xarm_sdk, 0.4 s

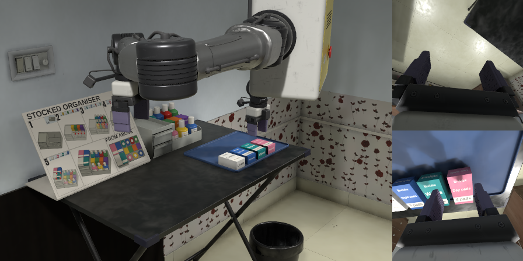R 181 -450 835, 0 0 -100, -39 -92 0, 59. L 330 342 1109, 0 0 -100, 0 -100 0, 94. Base. Camera -176 1343 1467, 31 -89 -33, -95 -32 -1
right.set_servo_cartesian([180.7, -450.3, 835.4, -179.9, 0.2, -22.7])
right.set_gripper_position(534)
left.set_servo_cartesian([330.5, 341.9, 1108.8, -180.0, 0.1, -0.1])
left.set_gripper_position(849)
base.move(0.0, 0.0, 0.0)

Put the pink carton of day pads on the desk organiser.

right.set_servo_cartesian([155.7, -447.6, 831.3, -180.0, 0.2, -23.2])
left.set_servo_cartesian([330.6, 341.8, 1108.8, -180.0, 0.1, -0.1])
